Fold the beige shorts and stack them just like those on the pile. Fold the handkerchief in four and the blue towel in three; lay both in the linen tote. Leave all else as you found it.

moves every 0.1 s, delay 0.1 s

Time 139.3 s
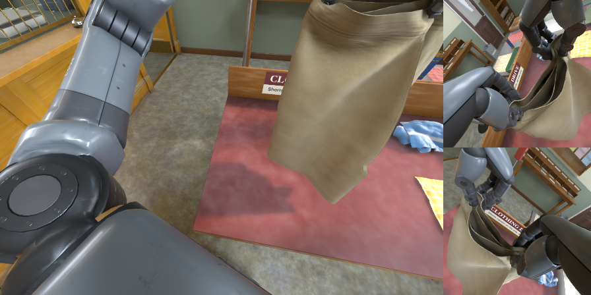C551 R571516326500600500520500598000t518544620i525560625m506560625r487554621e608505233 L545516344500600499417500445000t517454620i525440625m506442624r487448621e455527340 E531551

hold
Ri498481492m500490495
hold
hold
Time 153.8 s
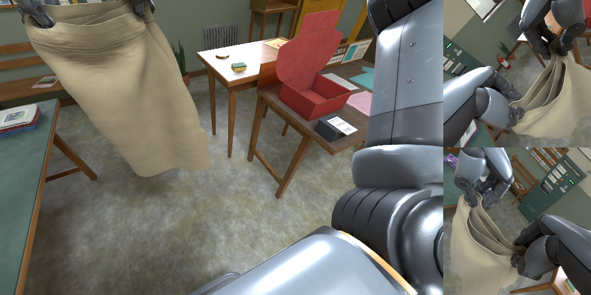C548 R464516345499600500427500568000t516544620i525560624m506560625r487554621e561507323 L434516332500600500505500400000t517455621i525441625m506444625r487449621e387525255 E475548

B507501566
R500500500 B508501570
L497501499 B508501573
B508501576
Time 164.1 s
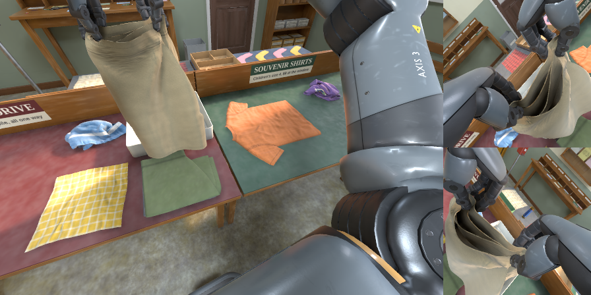C548 R460531377500600500432500573000t517544620i525560625m506559625r487553621e553515329 L432531363500600500506500400000t517454621i525441625m506444625r487449621e396530269 E475548

R507514482 L504514481500499501500
R508513478e518499495 L505513477
R509512475 L506512474
R509511473 L506512473499500500500
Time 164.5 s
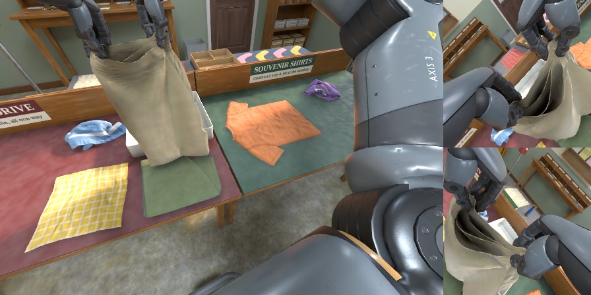C548 R462537370500600500432500573000t517544620i525560625m506559625r487553621e561516328 L434537355500600501507501400000t517454621i525441625m506444625r487449621e391535264 E475548

R508511474 L505511474
R507511475 L504511475
R507510476 L504510476499501500500e489503484
R507509476 L504509475499502500500
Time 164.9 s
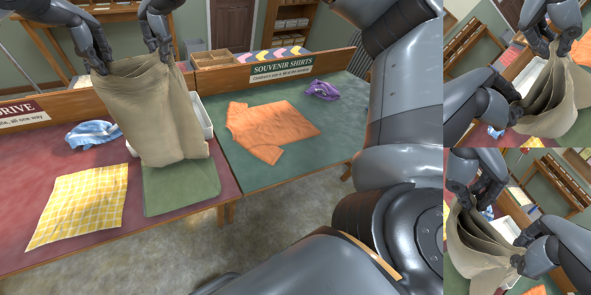C548 R466542358500600500432500573000t517544620i525560625m506559625r487553621e568516326 L437542344500600501507501400000t517454621i525441625m506444625r487449621e386538259 E475548

R506509475 L503509475499502500500
R506509475 L503509476
R505508478 L502508478499501500500
R504507481 L502507481499502500500
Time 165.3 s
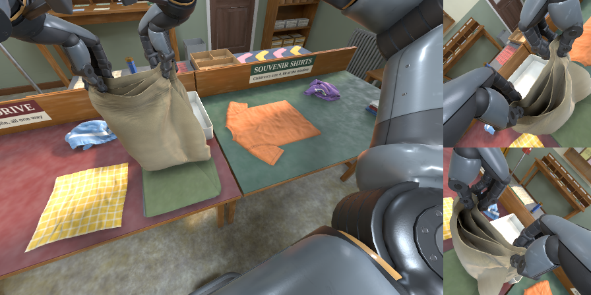C548 R468545347500600500432500573000t517544620i525560625m506559625r487553621e572516324 L439545334500600500505500400000t517454621i525441625m506444625r487449621e382539252 E475548

R503504489 L501505488
R501502497
hold
hold
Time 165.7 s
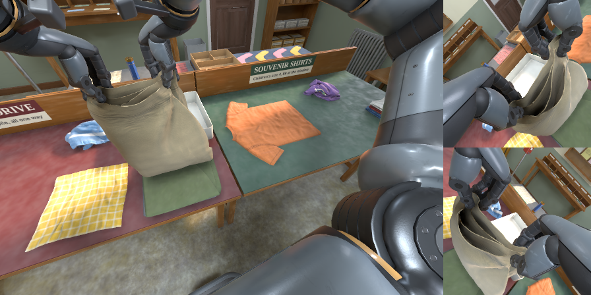C548 R469547342500600500432500573000t517544620i525560625m506559625r487553621e574516324 L440547329500600500503500400000t517454621i525441625m506444625r487449621e380540249 E475548

hold
R501500500
hold
hold
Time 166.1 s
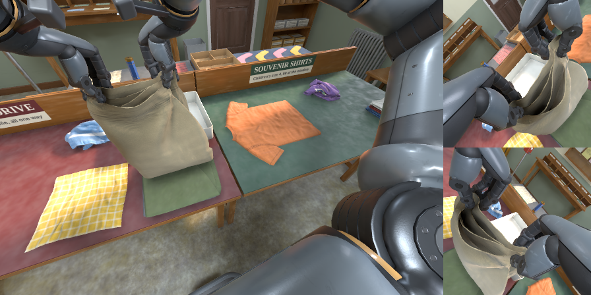C548 R469547342500600500432500573000t517544620i525560625m506559625r487553621e574516323 L440547329500600500503500400000t517454621i525441625m506444625r487449621e380540249 E475548

hold
hold
hold
L498501499
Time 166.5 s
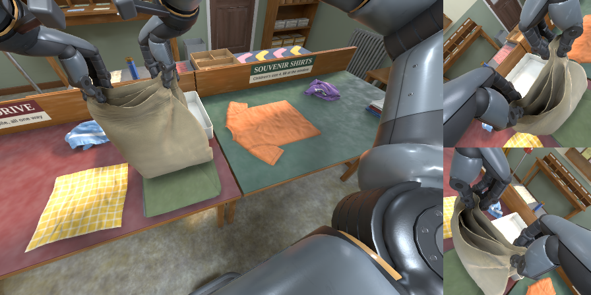C548 R469547342500600500432500573000t517544620i525560625m506559625r487553621e574516323 L440547329500600500503500400000t517454621i525441625m506444625r487449621e380540249 E475548

hold
hold
hold
hold
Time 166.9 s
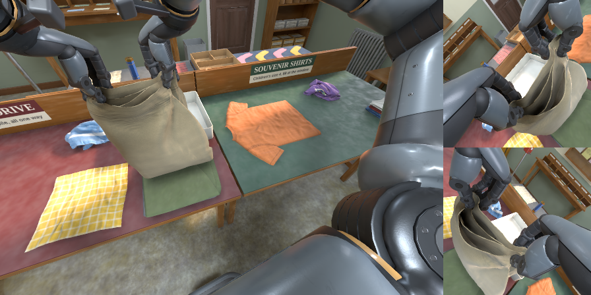C548 R469547342500600500432500573000t517544620i525560625m506559625r487553621e574516323 L440547329501600500503500400000t517454621i525441625m506444625r487449621e380540249 E475548

hold
hold
hold
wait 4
R503511492501503500500 L501511491500501501500
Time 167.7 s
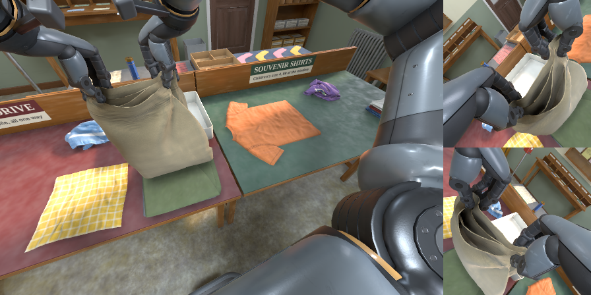C548 R469547342500600500432500573000t517544620i525560625m506559625r487553621e574516323 L440547329500600500503500400000t517454621i525441625m506444625r487449621e380540249 E475548

R506521482501505500500 L504522482500503501500
R508527476500505500500 L505528476500504500500
R508529475500506500500 L506530474500504500500
R507532477500506500500e503499498 L506532477500504500500
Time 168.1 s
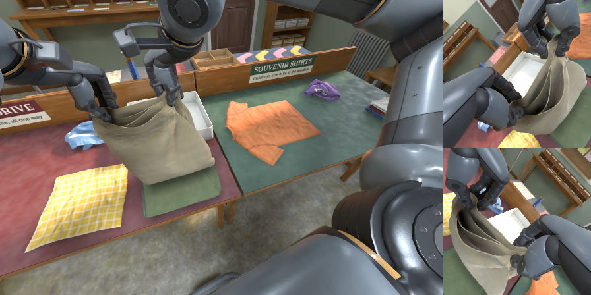C548 R472556334500600500436499577000t517544620i525560625m506559625r487553621e576517323 L442556322500600501498501400000t517454621i525441625m506444625r487449621e377544243 E475548

R506532481500506500500 L505532481499504500500
R505526487499505499500 L503527487498504501500e501540500
R503521492498503499500 L503521492499503501500e515578522
R501518495498503499500 L501519495499502500500e534598531
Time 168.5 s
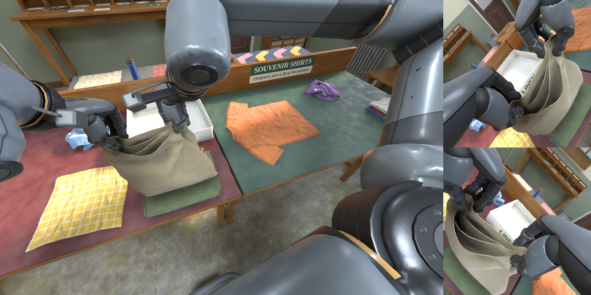C548 R474568326500600500442500582000t517544620i525560625m506559625r487553621e577517323 L444568315500600500493500400000t517454621i525441625m506444625r487449621e376554238 E475548

R501518495499503499500 L499519495498501499500e549593526
R502524493498503499500 L499525493496501499500e556580515
R503531491496504499500 L501531491495502499500e549561501
R503533491496505498500 L502532492495503499500e534541490
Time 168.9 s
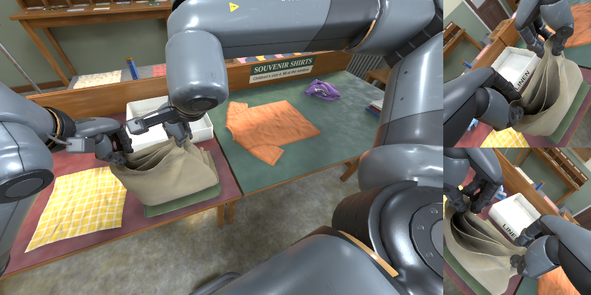C548 R475577323501600497446503584000t517544621i525560625m506559625r487553621e575519324 L445578312502600497490497401000t517454621i525441625m506444625r487449621e394593247 E475548

R502530493496505498500 L501529493496503500500e522527486
R501519496 L500518496497502500500e512514490
Le504504497
hold
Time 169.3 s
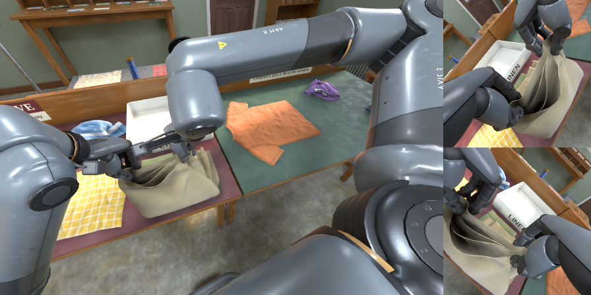C548 R475587320503600492450508586000t517544621i525560625m506559625r487553621e572522327 L445588310504600492487492401000t517454621i525441625m506444625r487449621e406607243 E475548

R501501500
hold
L499500500
hold
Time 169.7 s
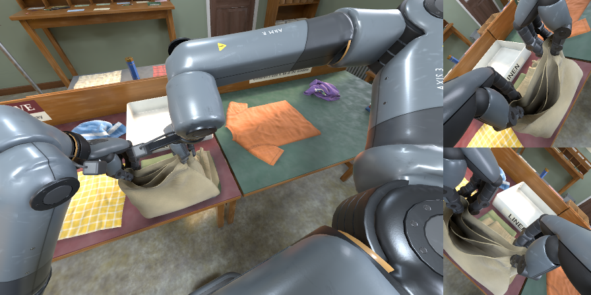C548 R475587320503600492450508586000t517544621i525560625m506559625r487553621e571522327 L445588310503600491487492401000t517454621i525441625m506444625r487449621e406607243 E475548

hold
hold
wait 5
R498504513498500499500 L497502512499500500500e487489502
R494508526496500498500 L493506525497500499500e477479505
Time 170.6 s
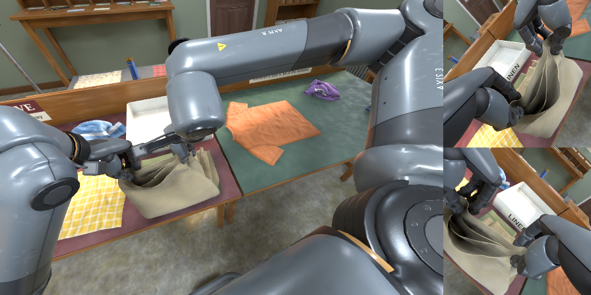C548 R475587321503600492450508586000t517544621i525560625m506559625r487553621e571522327 L445588310503600491487492401000t517454621i525441625m506444625r487449621e406607243 E475548

R491510535495500498500 L490509534496500499500e474473508
R490512539495500498500 L489511538495500498500e476471510
R491513538495501498500 L488511537495500498500e479470511
R491513536494501498500 L488512535495500498500e487475513
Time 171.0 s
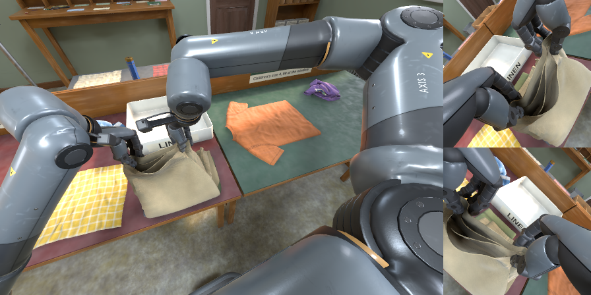C548 R471592335506599484451516585000t517544621i525560625m506559625r487553621e570525329 L441592324506599484487485402000t517454621i525441625m506444625r487449621e397597246 E475548

R490516535494500498500 L487514534495500498500
R489519535495499498500 L486517533495499498500
R488523534495499498500 L486521532495499498500
R489525532495500498500 L486523531496499498500
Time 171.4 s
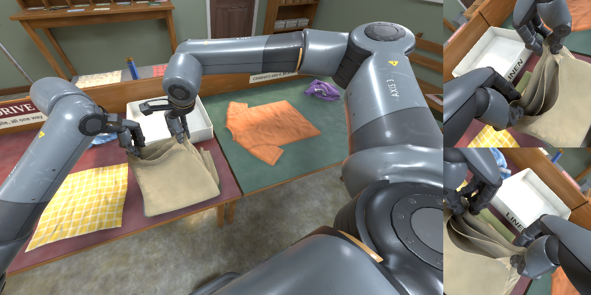C548 R466599349509597476451525583000t517544621i525560625m506559625r487553621e564531333 L436599338509596475487476404000t517454621i525441625m506443625r487449621e395590253 E475548

R490526530496500499500 L487524529496499499500
R490527527496500499500t504523489 L487524526496499499500
R491529523496499499500m500491496 L487526522497499499500
R491530521497499499500 L488527520498499499500
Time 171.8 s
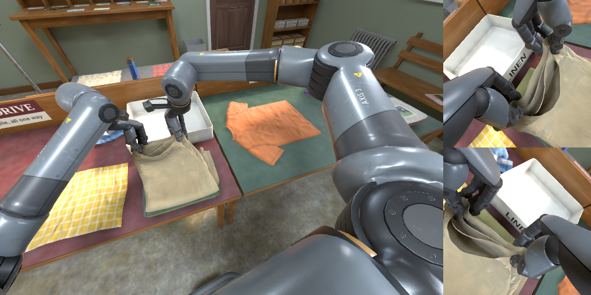C548 R461609361511594469451532581000t517544621i525560625m506559625r487553621e555539336 L432610350511594468487470406000t517454621i525441625m506443625r487449621e399588260 E475548

R490531519498500499500 L487528518499498500500
R490532517499500499500 L487529516499498500500
R490532515499500500500 L486529515499499500500
R491532514499500500500 L487529514499499500500
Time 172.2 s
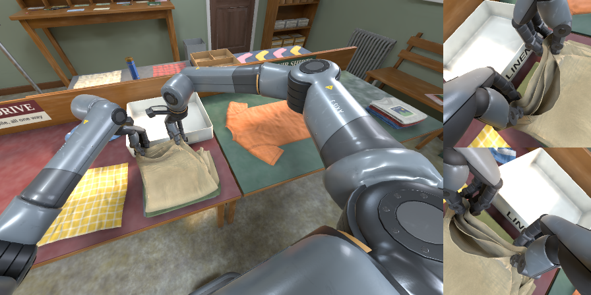C548 R457622368512593465450536579000t517545621i525560625m506559625r487553621e547547338 L427623357513593465488466407000t517454621i525441625m506443625r487449621e403588263 E475548

R492530513499500499500 L488526512499499500500
R493525511499500499500 L489522511499499500500
R496516507t504523488 L492512507
R500506503500500500500 L495503503
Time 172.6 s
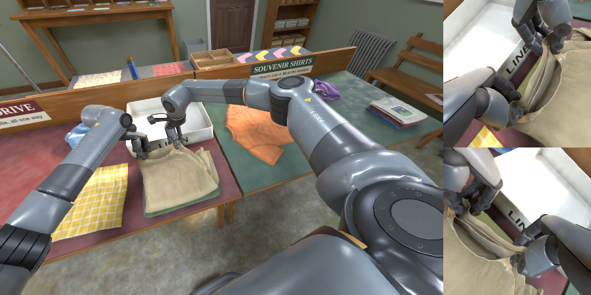C548 R453633373513592463450538578000t517545621i525560625m506558625r487553621e538555337 L424634362513592462488464408000t517454621i525441625m506443625r487449621e407587267 E475548

hold
R502501500
hold
hold
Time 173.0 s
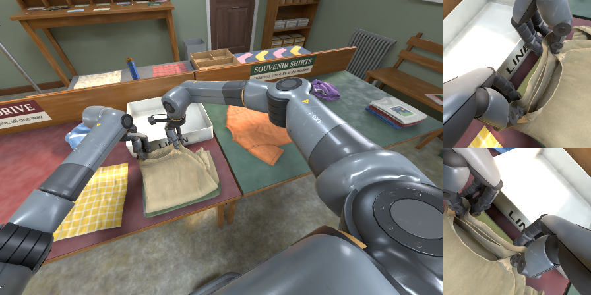C548 R453634373513592463450538578000t517545621i525560625m506558625r487553621e537556337 L423635362513592463488464407000t517454621i525441625m506443625r487449621e408587268 E475548

hold
hold
R501501500502501500500t503521490i498481493 L497497500502498501500t504479490i498519492m500508496r500499500
R501502500503501500500t502508496i499490496m500498498r499506500 L497498500503497502500t502492496i499510495m500501497r499493500
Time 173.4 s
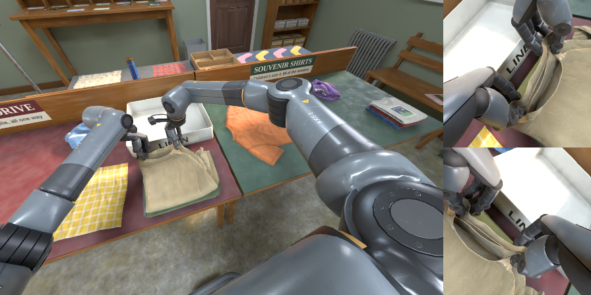C548 R453634373513592463450538578000t517545621i525560625m506558625r487553621e537556337 L423635362513592463488464407000t517454621i525441625m506443625r487449621e408587268 E475548

R501503500t500489501i500503499m500507499r499511500 Lt500512502i500496499m500492499r499484501
R501503500501500500500t500480503i501509500m500511500r499515500 L496500501502499501500t500521503i501490500m500488500r499487500
R501503501501500501500t500479502i501510500m500510500r499511500 L497500502502500500500t500523503i501489500m500489500r499492499
R500502500t500487501 L499500501501501500500t500514501i501493500m500494500r499494499
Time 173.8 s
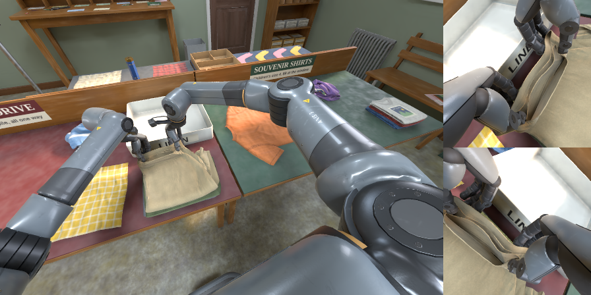C548 R453635373512593466450536579019t517531623i525566625m506567624r486566621e538556337 L423635362512593466491467406017t517468623i525434625m506434624r486436621e407589266 E475548

R500502500501499500500t500496500i500502500m500501500 L500500500501501500500t500505500i500498500m500498500
R500501499501499500500r500501500 L500500500
R500501499 L500500500501501500500t500499500
R500501500501500501500t500501500 L500500500502501500500
